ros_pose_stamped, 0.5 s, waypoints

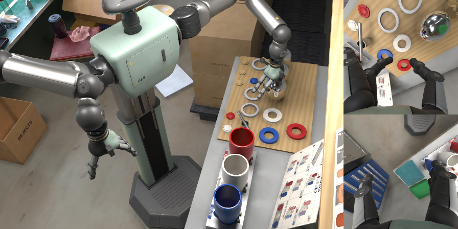R 383 -349 1368, -1 0 -100, 0 100 0, 126, tips 0 -75 145, 23 74 147, 0 74 147, -23 74 147. L 319 537 1013, 1 -1 -100, 15 99 -1, 37, tips 0 29 145, 23 -100 132, 0 -25 147, -23 -102 129. Base. Camera 1048 -481 2300, -56 32 -76, 62 78 -12
right_pose: {position: {x: 0.3828, y: -0.3494, z: 1.3681}, orientation: {x: 0.000, y: -1.000, z: 0.002, w: 0.005}}
right_gripper: {position: 0.1261}
right_thumb: {thumb_x: 0.0000, thumb_y: -0.0753, thumb_z: 0.1451}
right_index: {index_x: 0.0230, index_y: 0.0736, index_z: 0.1467}
right_middle: {middle_x: 0.0000, middle_y: 0.0736, middle_z: 0.1467}
right_ring: {ring_x: -0.0230, ring_y: 0.0736, ring_z: 0.1467}
left_pose: {position: {x: 0.3190, y: 0.5368, z: 1.0129}, orientation: {x: 0.076, y: 0.997, z: -0.004, w: 0.003}}
left_gripper: {position: 0.0368}
left_thumb: {thumb_x: 0.0000, thumb_y: 0.0293, thumb_z: 0.1449}
left_index: {index_x: 0.0230, index_y: -0.0995, index_z: 0.1320}
left_middle: {middle_x: 0.0000, middle_y: -0.0252, middle_z: 0.1470}
left_ring: {ring_x: -0.0230, ring_y: -0.1020, ring_z: 0.1294}
base: {forward: 0.0000, left: 0.0000, turn_left: 0.000}

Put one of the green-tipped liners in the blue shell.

right_pose: {position: {x: 0.3833, y: -0.3490, z: 1.3681}, orientation: {x: 0.000, y: -1.000, z: 0.002, w: 0.005}}
left_pose: {position: {x: 0.2651, y: 0.6557, z: 0.9923}, orientation: {x: 0.076, y: 0.997, z: 0.000, w: 0.001}}
left_gripper: {position: 0.0363}
left_thumb: {thumb_x: 0.0000, thumb_y: 0.0280, thumb_z: 0.1449}
left_index: {index_x: 0.0230, index_y: -0.1023, index_z: 0.1293}
left_middle: {middle_x: 0.0000, middle_y: -0.0259, middle_z: 0.1464}
left_ring: {ring_x: -0.0230, ring_y: -0.1031, ring_z: 0.1296}
base: {forward: -0.0001, left: 0.0002, turn_left: 0.000}
